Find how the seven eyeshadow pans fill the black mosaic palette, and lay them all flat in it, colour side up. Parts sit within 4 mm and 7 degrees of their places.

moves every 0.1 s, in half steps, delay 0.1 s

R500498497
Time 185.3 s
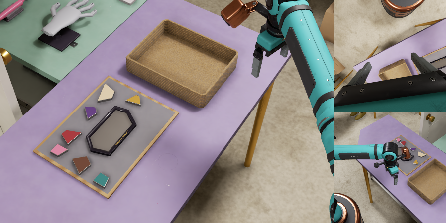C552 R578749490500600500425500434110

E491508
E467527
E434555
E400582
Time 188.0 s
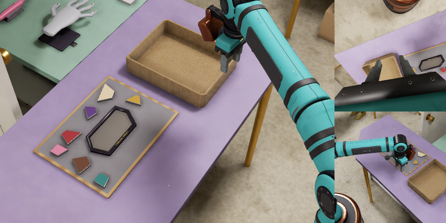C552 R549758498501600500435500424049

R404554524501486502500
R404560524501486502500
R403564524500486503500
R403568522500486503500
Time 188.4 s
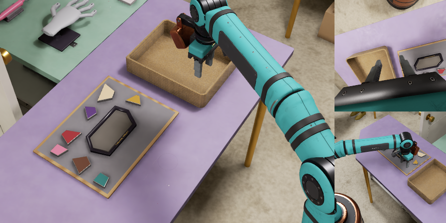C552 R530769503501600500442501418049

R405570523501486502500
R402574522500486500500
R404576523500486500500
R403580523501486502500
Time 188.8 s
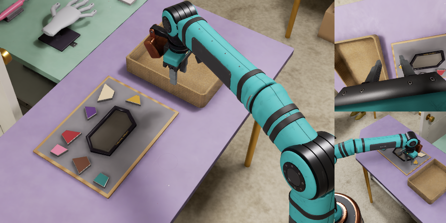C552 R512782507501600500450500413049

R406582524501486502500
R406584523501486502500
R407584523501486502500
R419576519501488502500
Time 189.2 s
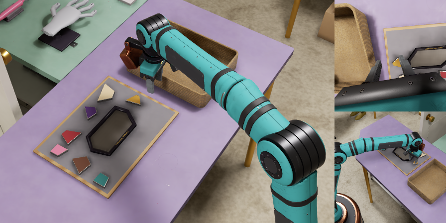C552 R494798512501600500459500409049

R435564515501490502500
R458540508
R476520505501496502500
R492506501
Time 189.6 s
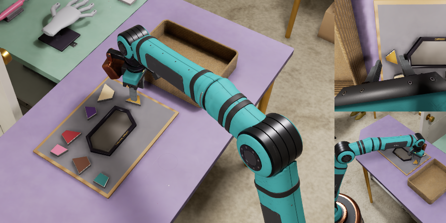C552 R480811515500600500465500406049

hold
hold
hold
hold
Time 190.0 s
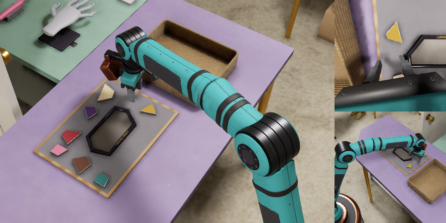C552 R479812516500600500466500406049

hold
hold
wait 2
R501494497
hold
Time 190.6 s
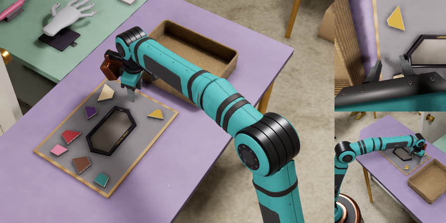C552 R479812516500600500466500406049

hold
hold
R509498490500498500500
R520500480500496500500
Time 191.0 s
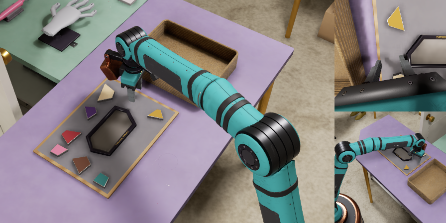C552 R479812516500600500466500406049

R547502460500492500500
R570506441500488500500
R581504433500484500500
R575506437500486500500
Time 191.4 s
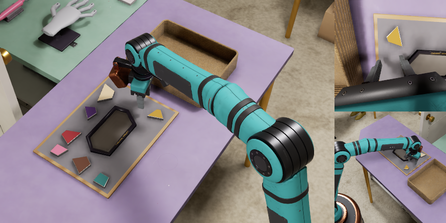C552 R489813508500600500471500404049

R554508456500490500500
R533512475
R514516488500498498500
R503516495
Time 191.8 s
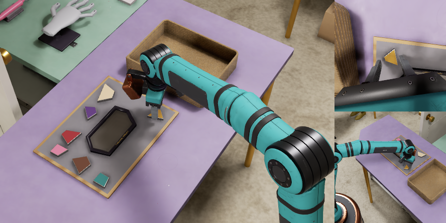C552 R498815500499600500477500403049

R500514498
R500510498
R501504498
hold
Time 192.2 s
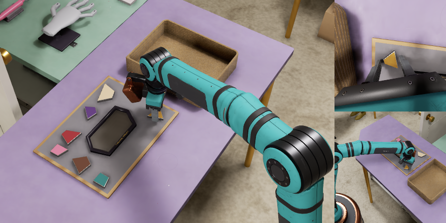C552 R498818500500600500477500403049

hold
hold
hold
R500498500500500500481
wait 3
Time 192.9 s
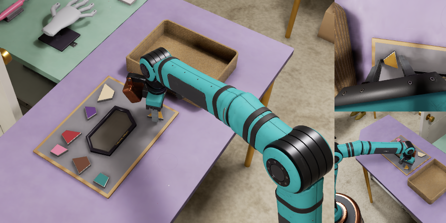C552 R498819500500600500477500403049

hold
hold
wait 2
R501492498
R501482498
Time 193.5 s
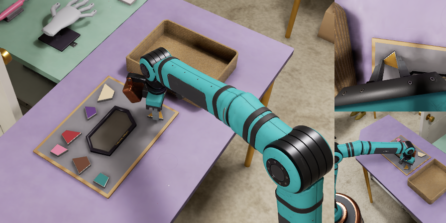C552 R498819500500600500477500403034

R497470497500496502500
R490464492500492500500
R471468482500478500500
R442476469500460500500
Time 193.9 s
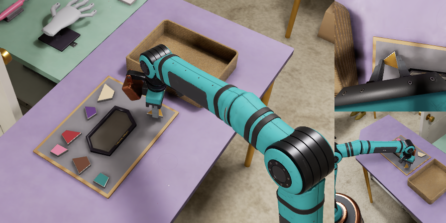C552 R497814500500600500480500402034

R418484457500442500500
R401490447500430500500
R395496443500424500500
R391498441500422502500
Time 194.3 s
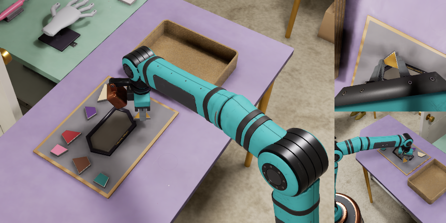C552 R484811493500600500513500401034

R391502442498422501500
R393504443499424502500
R402506449499430502500
R416506455500440500500
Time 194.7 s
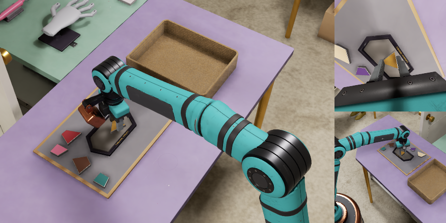C552 R463812482500600500560500420034

R440504468500456500500
R463502479498472501500
R486500491
R497498495
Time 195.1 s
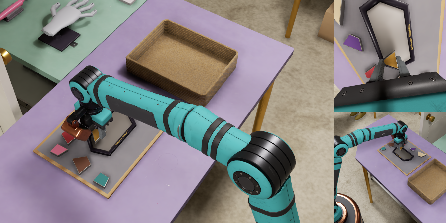C552 R450813475500600500582500443034

hold
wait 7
R503496501
hold
hold
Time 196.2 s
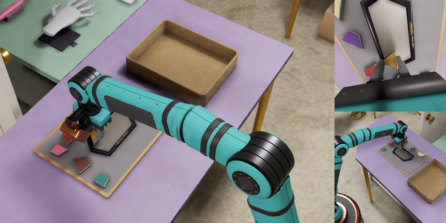C552 R449813475500600500583500444034

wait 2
R502498499500498500500
R503500498
R503504498
R502508499
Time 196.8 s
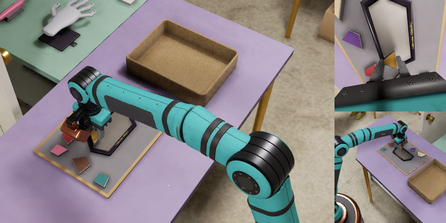C552 R450814475500600500583500445034

R502508499
R502508499
R502508499
R500508500
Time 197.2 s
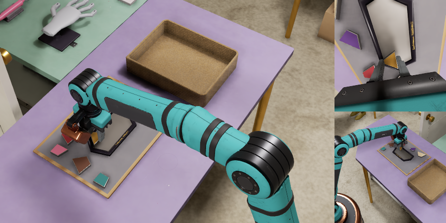C552 R450816475500600500583500445034

R500506500
R497502499
hold
hold
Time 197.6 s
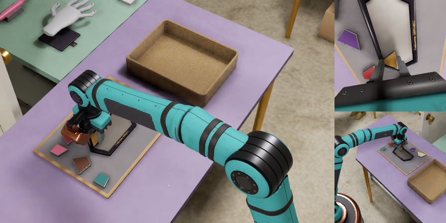C552 R449817475500600500583500445034

hold
hold
hold
R503498501500498500515
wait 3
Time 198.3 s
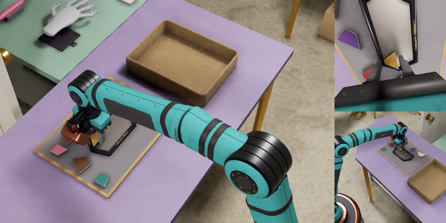C552 R449817475500600500584500445049

R502492499
R502484499
R491474501500502500500
R473470503501506502500
R441474508500512500500
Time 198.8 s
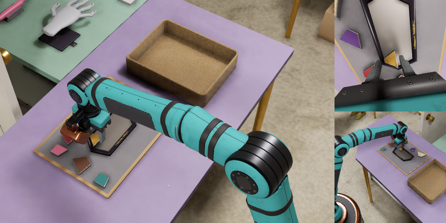C552 R449815475500600500584500445049

R404486512500518500500
R397498514500518500500
R422506509500514500500
R460504504501508502500
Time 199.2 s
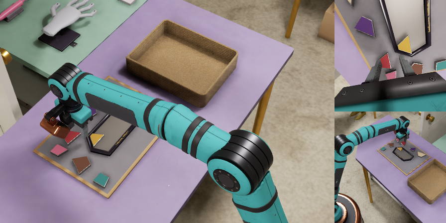C552 R433812477500600500578499437049

R486500502
hold
hold
R502498499
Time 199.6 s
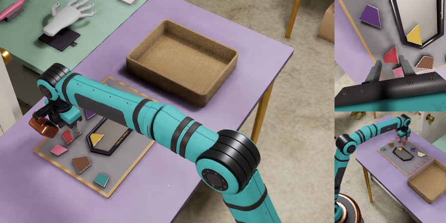C552 R428813478500600500576500435049

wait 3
R503506500500500500510
R502514499
R502522499
R502520499
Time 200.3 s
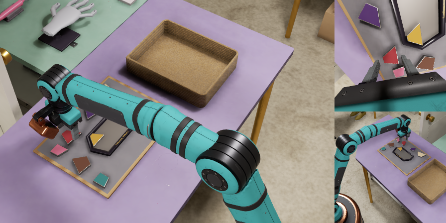C552 R428815477500600500576500435059

R503516500
R503510500
hold
hold
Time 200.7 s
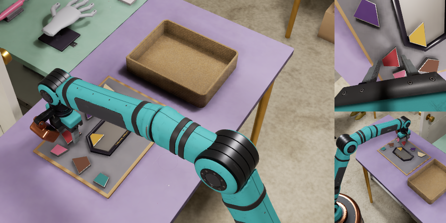C552 R428818477500600500576500435059

hold
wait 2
R502498499500500500481
hold
hold
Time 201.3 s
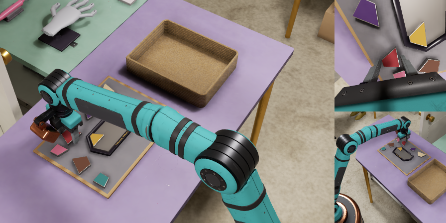C552 R428819477500600500576500435046

hold
R501490502
R503480500
R508470501
R516464500
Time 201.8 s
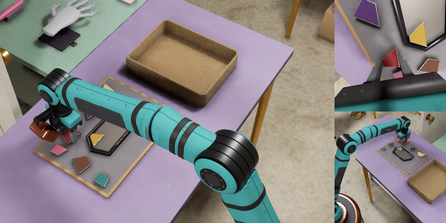C552 R427818477500600500576500435044

R541464502500496500500
R576470503500492500500
R610480506500490500500
R630492507500488500500
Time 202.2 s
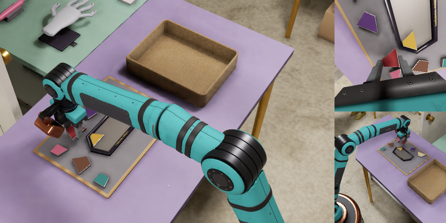C552 R434812478500600500577500436044

R625502506500488500500
R611506503500490500500
R581508503499492498500
R550506501
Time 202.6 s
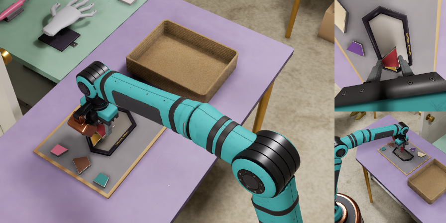C552 R457812479499600500582501442044

R523502501
R510500500
hold
R502496499
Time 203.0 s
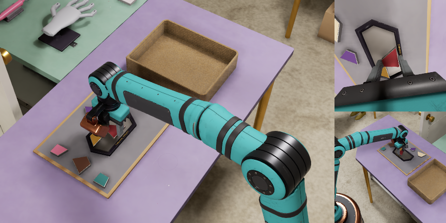C552 R463813479500600500583500444044

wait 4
R502498499
R501500497501498502500
R499502496
R501506494
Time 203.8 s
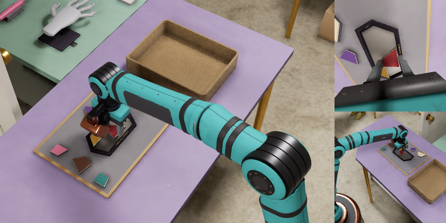C552 R463813479500600500583500444044

R501508497
R502510499
R503510501
R503510501
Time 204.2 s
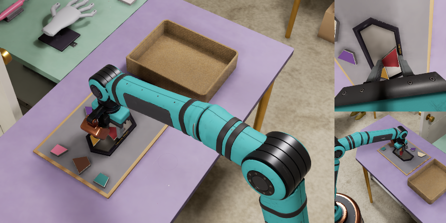C552 R463815478500600500583500445044

R503508498
R505506497
hold
hold
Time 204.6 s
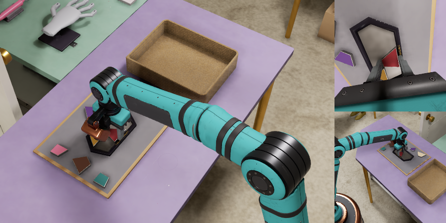C552 R464817478500600500583500445044

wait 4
R502498499500500500515
hold
hold
hold
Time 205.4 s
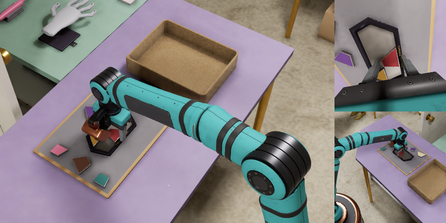C552 R464817478500600500583500445059

R502492499
R502482499
R499474498500504500500
R492470496500510500500
R473472489500528500500
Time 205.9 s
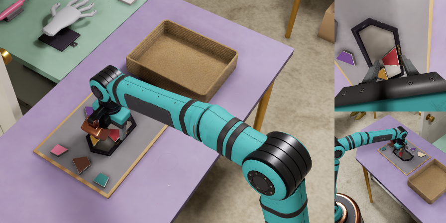C552 R464815478500600500583500444059

R450476481500550500500
R429484474500572500500
R415494468500588500500
R407496465500596500500
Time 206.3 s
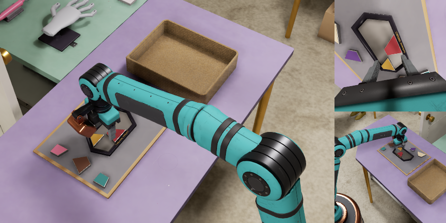C552 R455811475500600500563500423059

R405498464500598500500
R406500465499598502500
R407506465500596502500
R416506467500588502500
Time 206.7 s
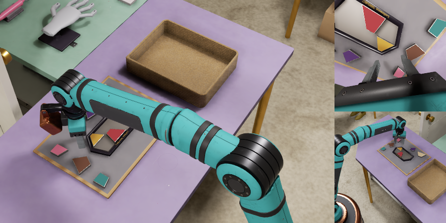C552 R437811469501600500505500400059

R427508474500576500500
R448504480500556502500
R470502488501534502500
R488500493501516502500
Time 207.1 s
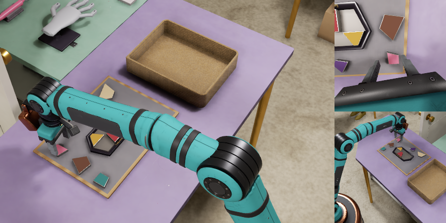C552 R423813464501600500456500410059

hold
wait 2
R503496501
hold
hold
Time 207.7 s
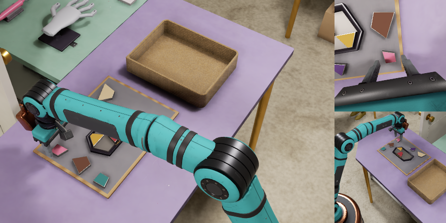C552 R421813463500600500450500414059

hold
R503506501500500500490
R503514501
R503520501
R504520500
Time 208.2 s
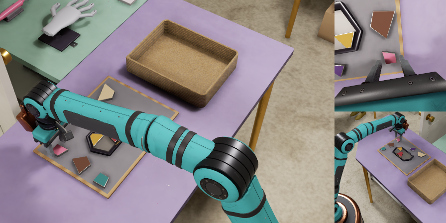C552 R421815463500600500450500414049

R504516500
R503510501
hold
hold
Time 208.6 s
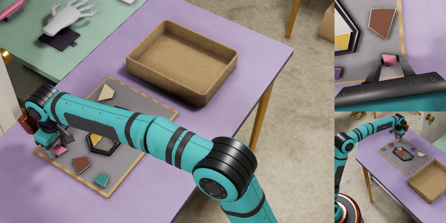C552 R421819463500600500450500414049

hold
hold
hold
R502498499500500500481
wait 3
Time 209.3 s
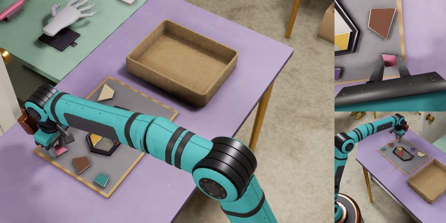C552 R421819463500600500450500414034

R503490501
R503482501
R505470501500504500500
R509464504500508500500
R524466514500524500500
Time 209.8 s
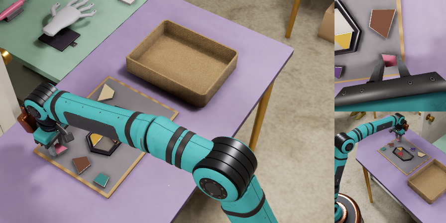C552 R421816463500600500449500414034

R542474526500546500500
R557484539500566500500
R568492546500578500500
R573494549500584500500
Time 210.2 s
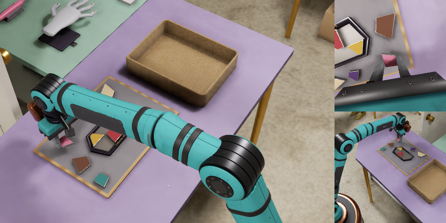C552 R427812468500600500429500430034

R573496549500586500500
R573498549500586500500
R575500551501586498500
R575500549500586498500
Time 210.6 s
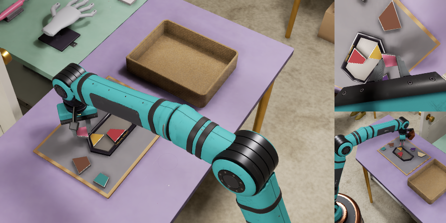C552 R440812477500600499402500479034

R573504549502586498500
R567504545502578500500
R558504539502568500500
R542502528500550500500
